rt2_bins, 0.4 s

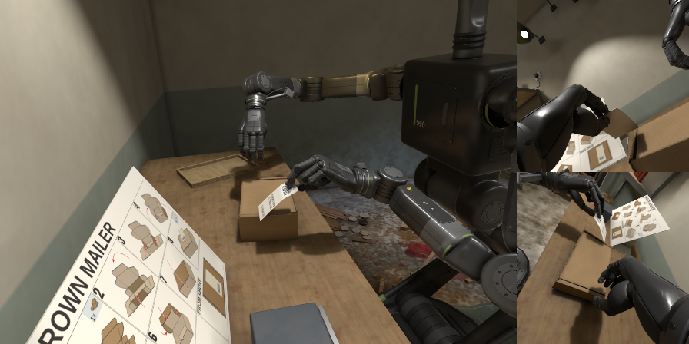R 507 -190 948, 0 1 -100, 32 95 1, 26, tips 15 26 124, 21 68 125, 4 67 125, -13 68 122, -27 70 109. L 472 60 956, 90 -10 -43, -43 5 -90, 0, tips 15 -41 124, 23 -52 125, 6 -53 124, -10 -43 56, -22 -42 50. Base. Camera 646 714 1277, -13 -91 -39, -98 17 -6

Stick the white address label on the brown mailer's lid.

0 128 127 128 128 128 128 185 128 128 128 128 128 128 128 128 128 128 128 128 128 128 128 129 56 129 127 117 123 255 127 128 129 128 128 128 128 128 128 128 128 128 128 128 128 128 128 128
